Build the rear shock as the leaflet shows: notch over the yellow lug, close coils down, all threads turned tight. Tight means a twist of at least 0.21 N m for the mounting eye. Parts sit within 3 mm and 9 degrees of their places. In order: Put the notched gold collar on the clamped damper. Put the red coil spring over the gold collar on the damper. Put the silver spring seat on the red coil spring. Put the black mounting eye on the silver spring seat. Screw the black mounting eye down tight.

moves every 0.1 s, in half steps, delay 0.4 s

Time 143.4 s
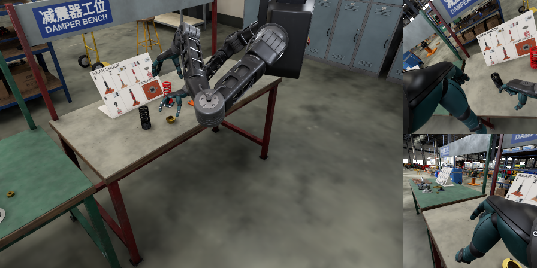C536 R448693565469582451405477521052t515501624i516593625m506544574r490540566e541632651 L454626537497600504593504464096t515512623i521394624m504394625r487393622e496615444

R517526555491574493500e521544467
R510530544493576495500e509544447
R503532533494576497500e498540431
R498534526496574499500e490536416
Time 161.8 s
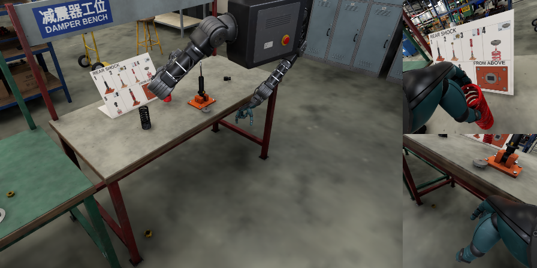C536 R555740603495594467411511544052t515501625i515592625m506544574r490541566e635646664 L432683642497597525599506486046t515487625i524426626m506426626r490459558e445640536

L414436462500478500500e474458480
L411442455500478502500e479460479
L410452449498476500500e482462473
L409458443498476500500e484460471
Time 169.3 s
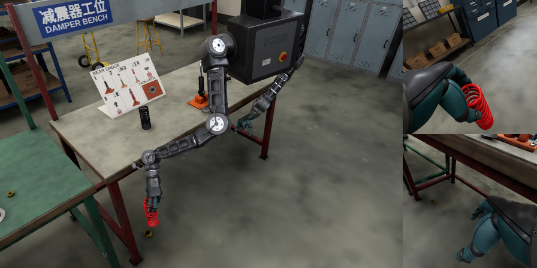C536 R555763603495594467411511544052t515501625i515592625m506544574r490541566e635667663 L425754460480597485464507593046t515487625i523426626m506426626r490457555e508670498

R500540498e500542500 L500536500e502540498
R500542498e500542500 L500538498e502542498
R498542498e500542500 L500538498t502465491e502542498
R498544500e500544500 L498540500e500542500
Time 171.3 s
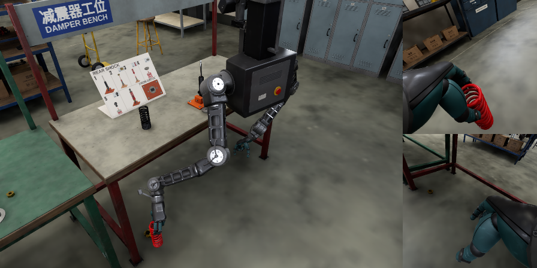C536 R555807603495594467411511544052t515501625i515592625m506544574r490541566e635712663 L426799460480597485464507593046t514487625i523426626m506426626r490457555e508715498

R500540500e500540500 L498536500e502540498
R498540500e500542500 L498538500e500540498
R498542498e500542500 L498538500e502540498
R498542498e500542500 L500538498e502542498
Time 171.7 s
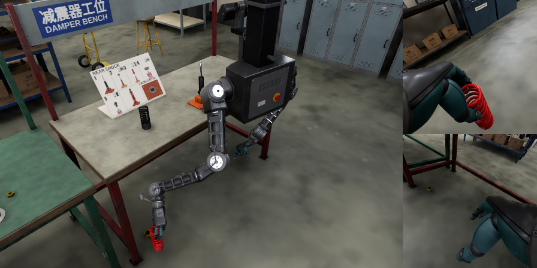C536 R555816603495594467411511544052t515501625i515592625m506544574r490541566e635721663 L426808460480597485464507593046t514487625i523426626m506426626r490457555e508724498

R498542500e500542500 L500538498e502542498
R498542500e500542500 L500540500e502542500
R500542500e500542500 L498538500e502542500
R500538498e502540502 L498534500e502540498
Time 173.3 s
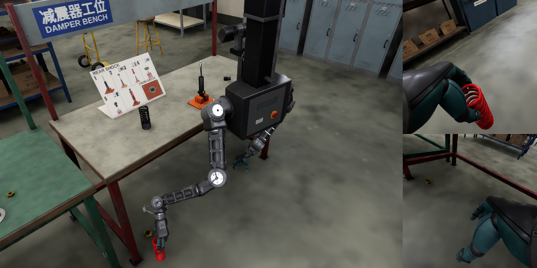C536 R555840603495594467411511544052t515501625i515592625m506544574r490541566e635746664 L426832460480597485464507593046t514487625i523426626m506426626r490457555e509749497

R500540498e500540500 L500536500e502538500
R500550498e499546496 L500546498e500544502
R500554498e499546496 L500550498e497546504
R498546500e500544498 L498544500e500542500
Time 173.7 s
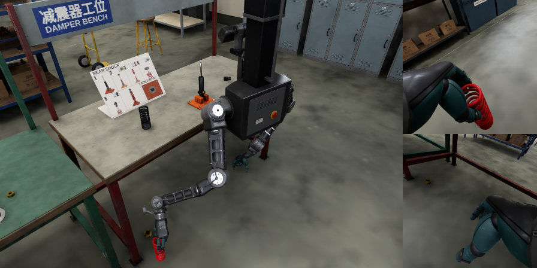C536 R555841603495594467411511544052t515501625i515592625m506544574r490541566e635747664 L425833460480597485464507593046t515487625i523426626m506426626r490457555e509749497

R498544500e500544500 L498542500e500542500
R498544500e500544500 L500540498e502542498
R498542498e500542500 L500538498e502542498
R498538498e500542500 L500536500e502540498
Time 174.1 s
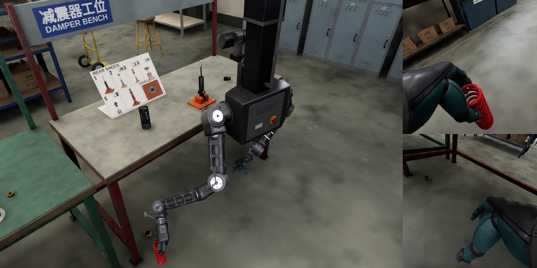C536 R555851603496594467411511544052t515501625i515592625m506544574r490541566e635756663 L426843460480597485464507593046t515487625i523426626m506426626r490457555e508758498

R500532498e501538504 L498528500e505538497
R500520500e501526504 L498514500e507526495
hold
L498498498
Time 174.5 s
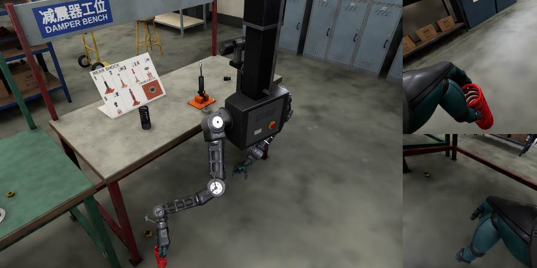C536 R555860603495594467411511544052t515501625i515592625m506544574r490541566e635765663 L426852460480597485464507593046t515487625i523426626m506426626r490457555e508767497

hold
hold
L497498504
L493506523500506500500
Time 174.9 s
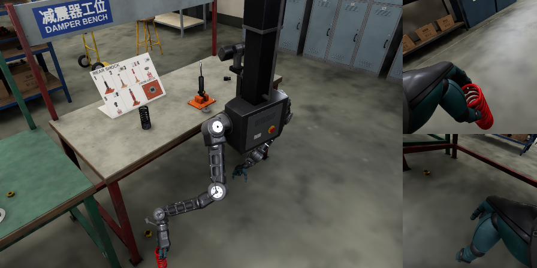C536 R555864603495594467411511544052t515501625i515592625m506544574r490541566e635770664 L425856460480597485464507593046t515487625i523426626m506426626r490457555e509773497

L483518546500514500500
R498500500 L476528567500520500500
L473532581500522502500
L470532587500524502500e485516520
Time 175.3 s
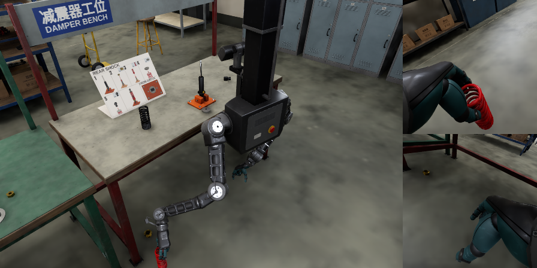C536 R555865603495594467411511544052t515501625i515592625m506544574r490541566e635770664 L425856460480597485464507593046t515487625i523426626m506426626r490457555e509773497

L470534585502524500500e481516520
L470534583502524500500e479516523
L470532585500526500500e478518527
L468530584500528500500e476516527
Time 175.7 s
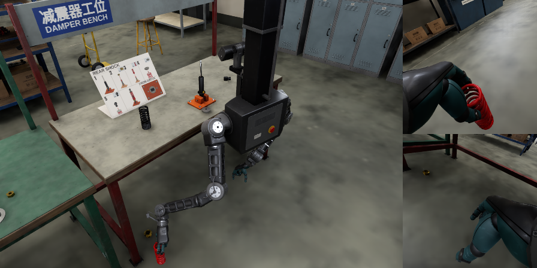C536 R555865603495594467411511544052t515501625i515592625m506544574r490541566e635770664 L421862473478597487476507597046t515487625i523426626m506426626r490457555e507776501

L464532582502528502500e474514525
L465528576502530502500e473512522
L466524570502530500500e473510520
L463520565502532500500e471508518
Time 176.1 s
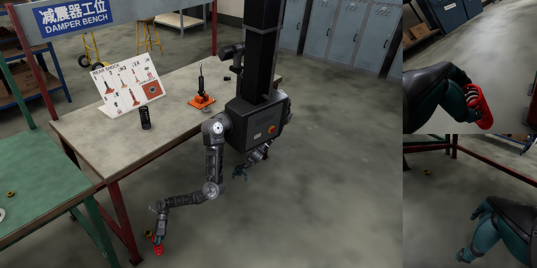C536 R555865603495594467411511544052t515501625i515592625m506544574r490541566e635770664 L415870491476597492494507600046t515487625i523426626m506426626r490457555e503780506

L461520563502534500500e469508518
L461520563500534500500e469504518
L461518563500534500500e467504518
L464516556502532500500e471502516
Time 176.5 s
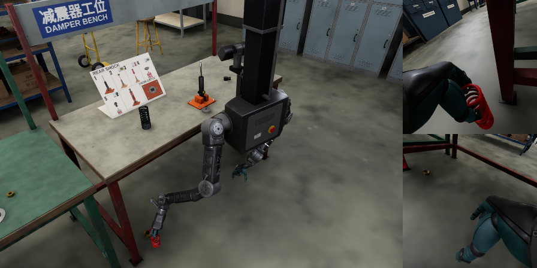C536 R555865603495594467411511544052t515501625i515592625m506544574r490541566e635770664 L408877508475597498516507599046t515487625i523426626m506426626r490457555e497782512

L470512544502526500500e476502513
L485506524502514500500
L495500507
hold
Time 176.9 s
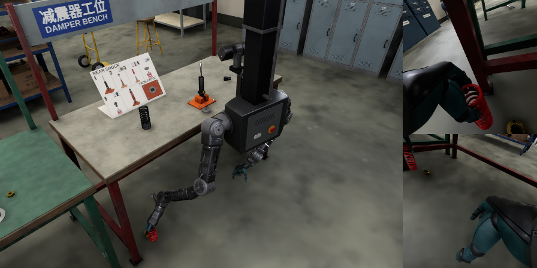C536 R555865603495594467411511544052t515501625i515592625m506544574r490541566e635770663 L400882522475597504540507592046t515487625i523426626m506426626r490457555e490784516

hold
L486500512500502500500
L474506525
L467508532
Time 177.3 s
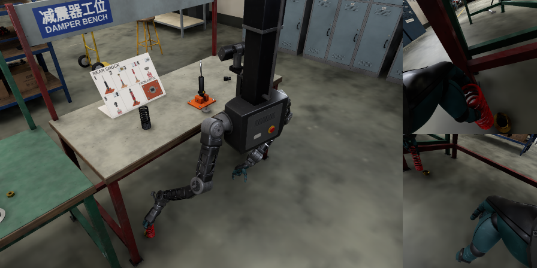C536 R555865603495594467411511544052t515501625i515592625m506544574r490541566e635771664 L396884529476597508550506586046t515487625i523426626m506426626r490457555e487784518

L469508532
L476508525
L481510518
L486510512
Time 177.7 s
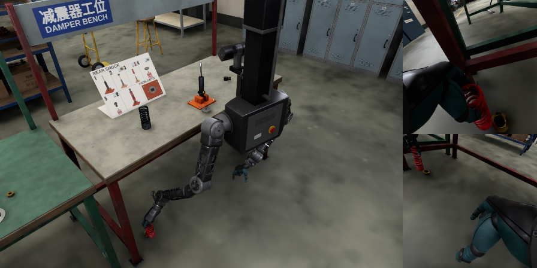C536 R556865603496594467411511544052t515501625i515592625m506544574r490541566e635770664 L394885531476597508551506586046t515487625i523426626m506426626r490457555e484784521

L491508509
L493504505
hold
hold
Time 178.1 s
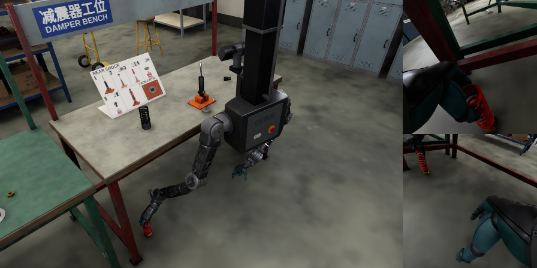C536 R555865603495594467411511544052t515501625i515592625m506544574r490541566e635770664 L389888536476597508551506586046t515487625i523426626m506426626r490457555e479785529

hold
hold
hold
L498498502
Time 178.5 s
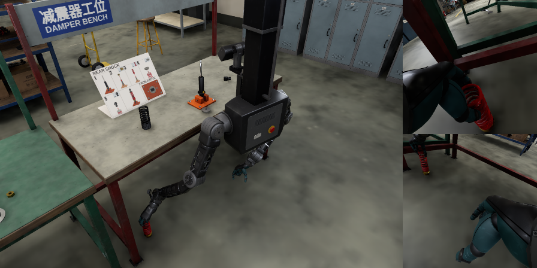C536 R555865603495594467411511544052t515501625i515592625m506544574r490541566e635770664 L387889538476597508551505586046t515487625i523426626m506426626r490457555e476785532

hold
hold
L498498500
hold
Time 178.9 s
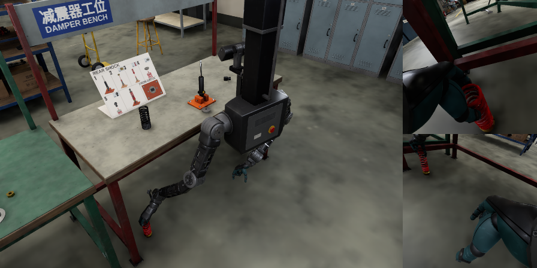C536 R555865603496594467411511544052t515501625i515592625m506544574r490541566e635770664 L388889538476597508551506586046t515487625i523426626m506426626r490457555e476785532

hold
L498502500
L498506498
L498508498
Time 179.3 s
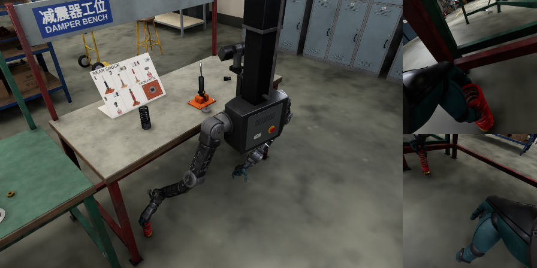C536 R555865603495594467411511544052t515501625i515592625m506544574r490541566e635770664 L387890538476597508551505586046t515487625i523426626m506426626r490457555e476785532

L496508499
hold
hold
hold
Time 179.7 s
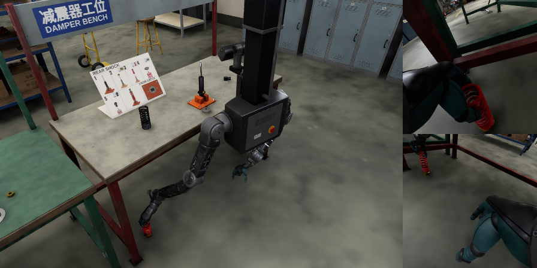C536 R555865603495594467411511544052t515501625i515592625m506544574r490541566e635770664 L388891538476597508551505586046t515487625i523426626m506426626r490457555e476785533

hold
L516498502500504500500
L529498508500506500500
L541498508500508500500
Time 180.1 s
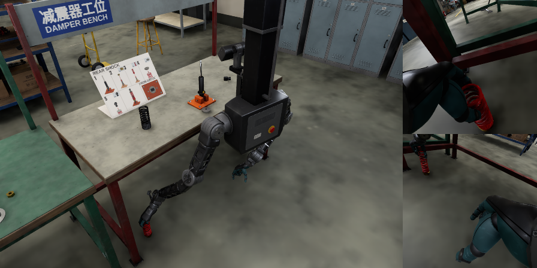C536 R555865603495594467411511544052t515501625i515592625m506544574r490541566e635770664 L387892538476597508551505586046t515487625i523426626m506426626r490457555e474785535

R502500500 L541498510500508500500
L539498509500508500500
L537498509500508500500
L535498509500508500500
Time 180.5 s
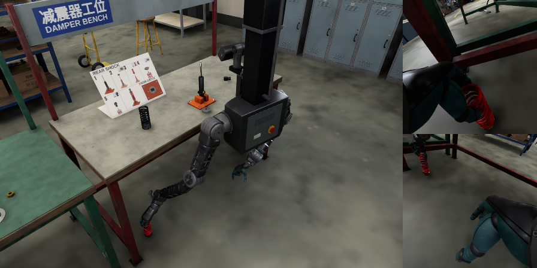C536 R555865603495594467411511544052t515501625i515592625m506544574r490541566e635770664 L390892538476597508553506585046t515487625i523426626m506426626r490457555e478786532

L537498509502508498500
L539498509502508498500t502465491m500516495e524498473
L539498508500508500500
L537498509500508500500
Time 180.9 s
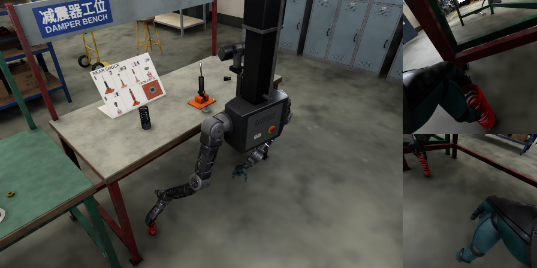C536 R555865603496594467411511544052t515501625i515592625m506544574r490541566e635770664 L399892540476597509558506581046t515487625i523426626m506426626r490457555e485787527

L537498509500508500500
L537498509500508498500
L537498509500508498500
L537498509500508500500
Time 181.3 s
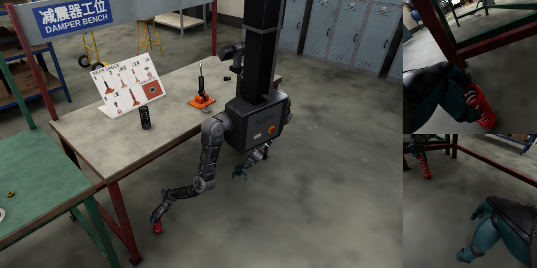C536 R555865603496594467411511544052t515501625i515592625m506544574r490541566e635770664 L407892542477597511562506578046t515487625i523426626m506426626r490457555e491786522

L537498509502508500500
L537498509502508500500
L533496507500508498500
L522496505
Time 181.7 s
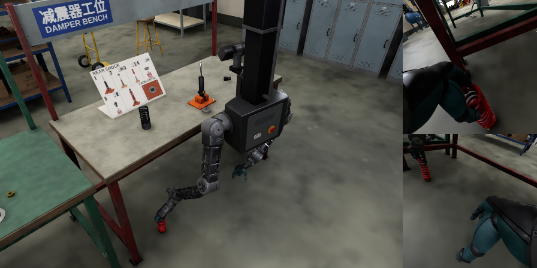C536 R555865603496594467411511544052t515501625i515592625m506544574r490541566e635770664 L415892544478597512567506574046t514487625i523426626m506426626r490457555e497786519

L508498503500502500500
hold
hold
L516498504500506498500
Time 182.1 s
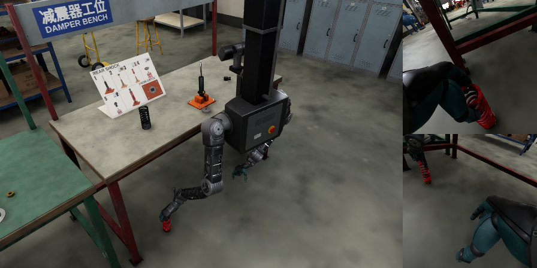C536 R555865603496594467411511544052t515501625i515592625m506544574r490541566e635770664 L422892546479597513571506570046t514487625i523426626m506426626r490457555e502785516

L535498509499514496500
L547498513499518496500e515490478
L549498513498518498500t505465491m500517494e513490478
L544498514498518498500
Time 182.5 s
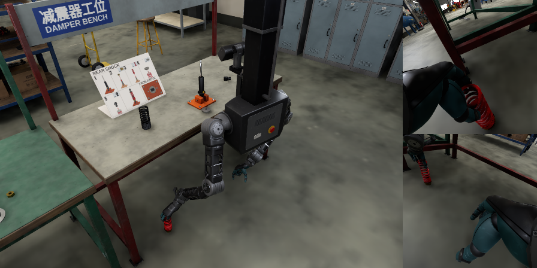C536 R555865603495594467411511544052t515501625i515592625m506544574r490541566e635770664 L423892547479597513572506569046t514487625i523426626m506426626r490457555e503785516

L545498512498518498500
L545498512498518498500
L547498511498516498500
L547498511500516498500
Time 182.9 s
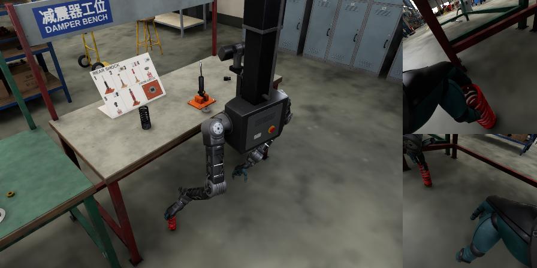C536 R555865603496594467411511544052t515501625i515592625m506544574r490541566e635770664 L432892549482597514579506560046t514487625i523426626m506426626r490457555e506783512

L547498511502518498500
L545496510502518500500e509488481
L545496508500516500500e499488480
L545498508500514498500e499490482
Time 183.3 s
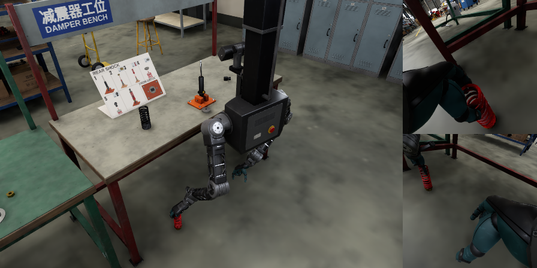C536 R555865603495594467411511544052t515501625i515592625m506544574r490541566e635770664 L441892552485598514587506550046t515487625i524426626m506426626r490457555e510781509

L545498508500512498500e498492484
L547496511500508498500e505494491
L547496511e515496496
L545498510e518498501
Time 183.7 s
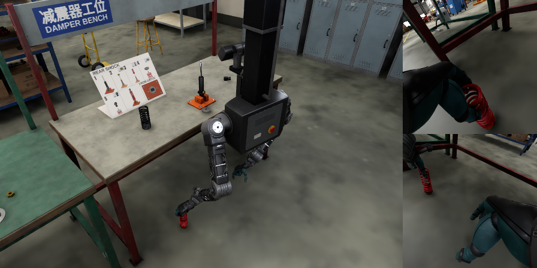C536 R555865603495594467411511544052t515501625i515592625m506544574r490541566e635770664 L452892554487598516592506538046t515487625i524426626m506426626r490457555e512779505

L541498510e508498499
L525498506e498498498
Le496500497
hold
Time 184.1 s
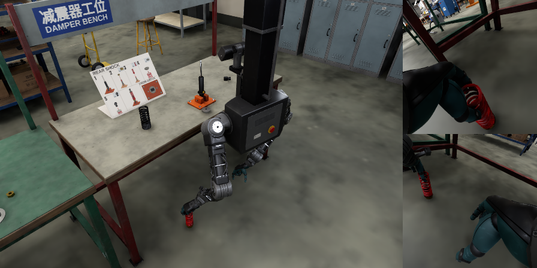C536 R555865603495594467411511544052t515501625i515592625m506544574r490541566e635770664 L461892556488598517594506532046t515487625i524426626m506426626r490457555e514777503

hold
R514518512502504498500 L520496503500502500500
R529538526507508495500 L541496508500504500500e505498497
R544554534509512493500 L555498510502506500500e495498493
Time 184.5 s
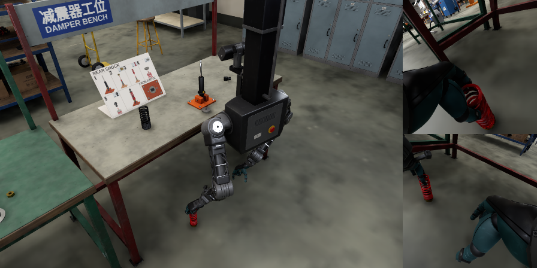C536 R555865603495594467411511544052t515501625i515592625m506544574r490541566e635770664 L467893557489598517594505533046t515487625i524426626m506426626r490457555e514777503

R549562539511514491500 L555500510502506500500e500500498
R547564541511514491500 L553500509500506498500e512500502
R545562541511512493500 L553498511500508498500e514500502
R547564541511512493500 L553498511500510498500e504500501
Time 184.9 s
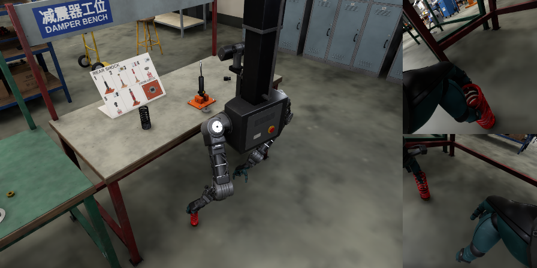C536 R558868606496595469412512547052t515501625i515592625m506544574r490541566e637771662 L471893558489598517595506531046t515487625i524426626m506426626r490457555e515777503

R549564543513514492500 L555498510500510498500e494502499
R549564541513514492500 L553498509500510498500e498502500
R547564539511514491500 L551498509500510498500e508502503
R547562541511514491500 L553496509500510498500e514500504
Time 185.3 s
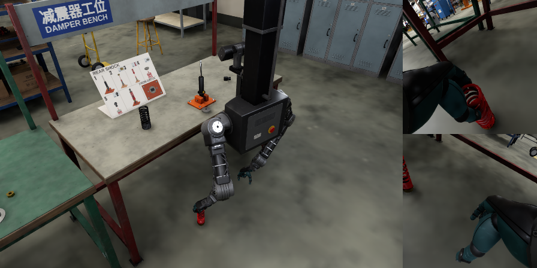C536 R568882614499597477418513556052t515501625i515592625m506544574r490541566e639772659 L482893560489598518596506526046t515487625i524426626m506426626r490457555e517777503

R547560541511514491500 L553496511500512498500e514500502
R541554536509512493500 L553498511500512500500e514502504
R533542527509510495500 L553498509500512500500
R516524514 L553498509502514498500
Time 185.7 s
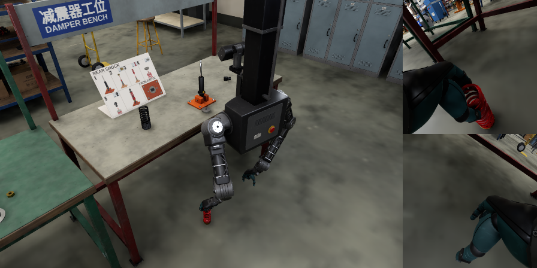C536 R579896623503599485425512565052t515501625i515592625m506544574r490541566e639775654 L493893562491598518598505519046t515487625i524426626m506426626r490457555e517777503

R506508503 L553498511502514498500
R500500500500500498500 L553498511500514498500
L553496511500514498500
L553496511500514498500
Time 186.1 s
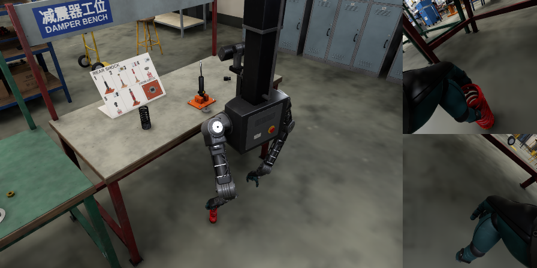C536 R587907631506599492432510572052t515501625i515592625m506544574r490541566e636779649 L505893564492598519599506511046t515487625i524426626m506426626r490457555e520777505

L553498511500516500500
L553498511500516500500
L553498509500516498500
L553496511500516498500
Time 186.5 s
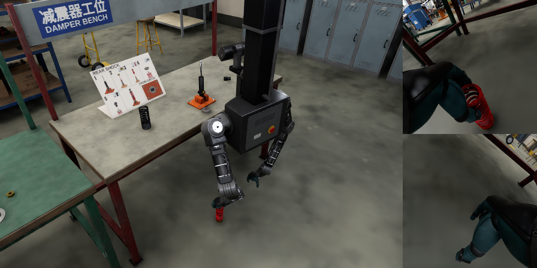C536 R588908632507599492432511573052t515501625i515592625m506544574r490541566e636780648 L516893566495598520600505500046t515487625i524426626m506426626r490457555e523777506

L551496511500518498500
L551498509500516498500
L545498508500514500500
L529498506500510500500
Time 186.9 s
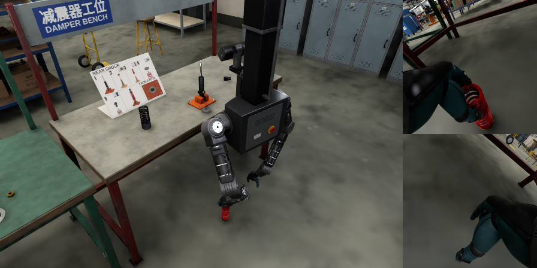C536 R588908632507599492432511573052t515501625i515592625m506544574r490541566e636780648 L527894569497598520599505489046t515487625i524426626m506426626r490457555e525778508

L510498503500504498500
hold
hold
L498488498
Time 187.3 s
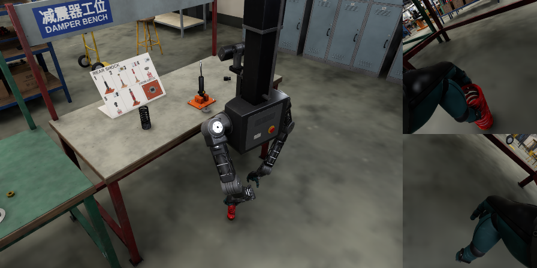C536 R588908632507599492432511573052t515501625i515592625m506544574r490541566e636780648 L538894571499598520597505477046t515487625i524426626m506426626r490457555e528778511

L500478500
L502470502t502465491
L500466500500502500500
L495464495500512500500
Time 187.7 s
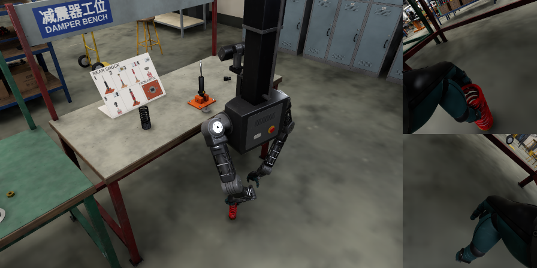C536 R588908632507599492432511573052t515501625i515592625m506544574r490541566e636780648 L539894571500598520597505475046t515487625i524426626m506426626r490457555e528778511

L490462486500524500500
L485466480502538498500
L483472475505546497500
L480476473505548497500
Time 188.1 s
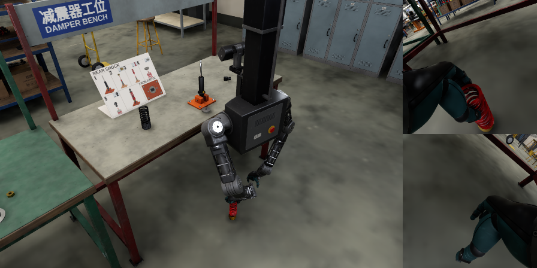C536 R588908632507599492432511573052t515501625i515592625m506544574r490541566e636780648 L539888571501598520597504475046t515487625i524426626m506426626r490457555e527776507

L481476475504550499500
L481476477504550499500
L483476477505548497500
L483478479505542497500
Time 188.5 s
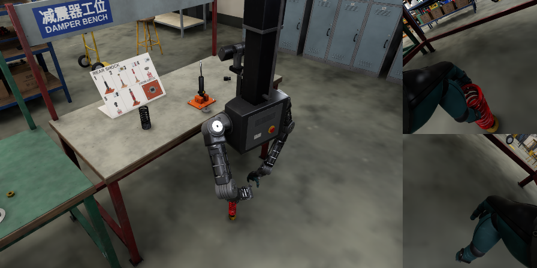C536 R588908632507599492432511573052t515501625i515592625m506544574r490541566e636780648 L537882568507598520587504451046t515487625i523426626m506426626r490457555e517771496

L486482482502534498500
L493490489502520498500
hold
L502498502
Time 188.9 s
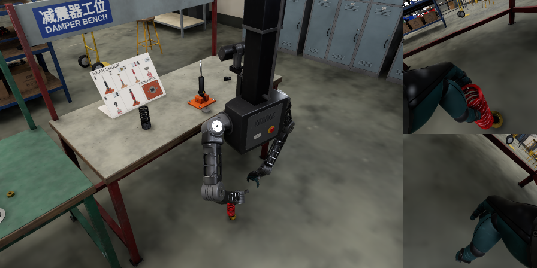C536 R588908632507599492432511573052t515501625i515592625m506544574r490541566e636780648 L533877563516597518564504424046t514487625i523426626m506426626r490457555e499766490

Lt505465491
hold
hold
B499500502
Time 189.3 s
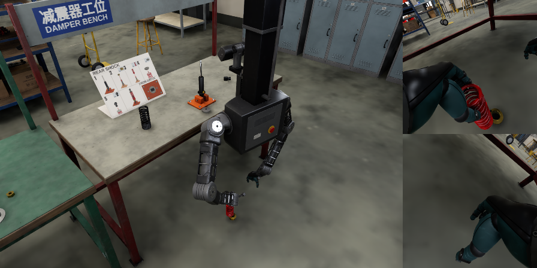C536 R588908631507599492432511573052t515501625i515592625m506544574r490541566e636780648 L531875560520596517551505414046t514487625i523426626m506426626r490457555e491764488

B498500507
B497500514
B495499521
B493498528
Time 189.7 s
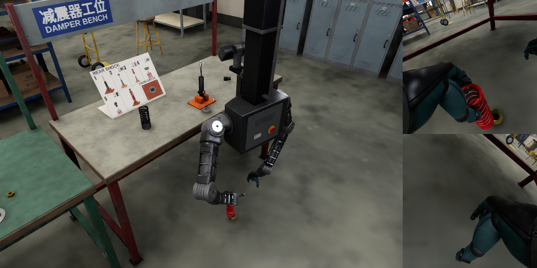C536 R588908632507599492432511573052t515501625i515592625m506544574r490541566e636780648 L531875561520596517551505414046t516487625i523426626m506426626r490457555e491764488

B491499535
B489499542
B487499548
B485499554
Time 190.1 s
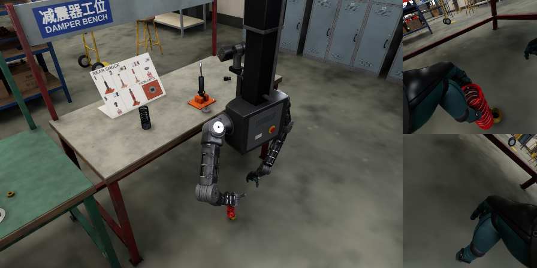C536 R587908632508599493429511570052t515501625i515592625m506544574r490541566e634780650 L533875559519596518554505416046t516487625i523426626m506426626r490457555e495764485

B483499560
B481500565
B480502570
B478503574
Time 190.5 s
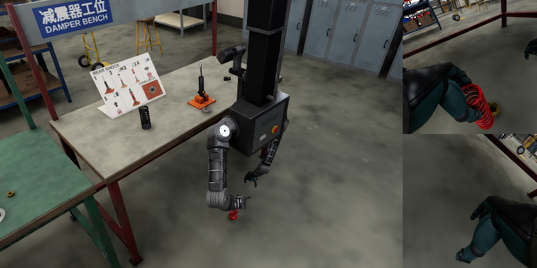C536 R583908631508599494422510561052t515501625i515592625m506544574r490541566e627780654 L538875552517596520564505423046t516487625i523426626m506426626r490457555e509764474

Lt502465491 B476504577
B475505580
B475507582
B475509584
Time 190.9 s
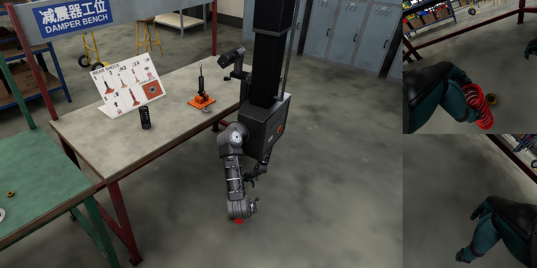C536 R576908628509599495411510545052t515501625i515592625m506544574r490541566e615780659 L547875542513596523577505437046t516487625i523426626m506426626r490457555e534764460

B475511585
B475512586
L498496498498500500500 B476514586
B478515585
